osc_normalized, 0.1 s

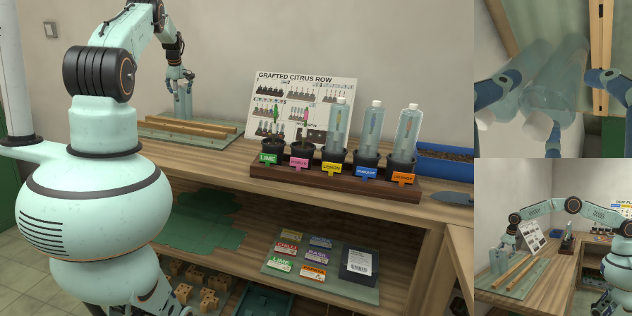R 724 248 150, 33 11 -94, -72 67 -18, 72, tips 0 -44 147, 38 22 147, -38 22 147. Base. Camera -596 -547 474, 86 33 -39, 36 -93 2

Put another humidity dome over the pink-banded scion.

[0.000, 0.000, 0.000, 0.000, 0.000, 0.000, 0.00, 0.000, 0.015, 0.000, -0.012, -0.006, 0.003, 0.014, -0.009, 0.002, 0.000, 0.000, 0.000]
